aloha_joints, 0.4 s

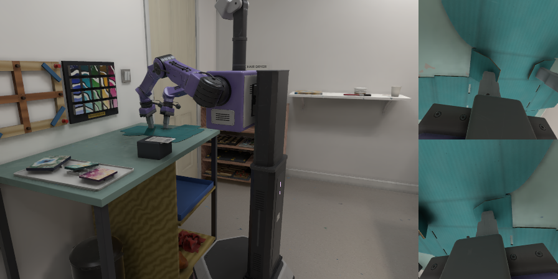R joints 96 30 67 63 -38 -81 43, 626 -176 21, -2 26 -97, 9 -96 -26, 0. L joints 116 -14 21 55 16 -64 44, 610 -22 54, 2 -23 -97, 8 -97 23, 0. Torso joints 737. Base. Camera -458 1162 383, 48 -84 -26, -87 -50 0
[2.029, -0.238, 0.373, 0.967, 0.276, -1.122, 0.771, 0.00, 1.667, 0.520, 1.168, 1.095, -0.671, -1.413, 0.754, 0.00, 0.737, 0.000, 0.000, 0.000]

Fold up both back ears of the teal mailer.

[2.247, -0.216, 0.358, 1.228, 0.255, -1.121, 0.804, 0.00, 1.703, 0.534, 1.163, 1.115, -0.649, -1.447, 0.776, 0.00, 0.736, 0.000, 0.000, 0.000]
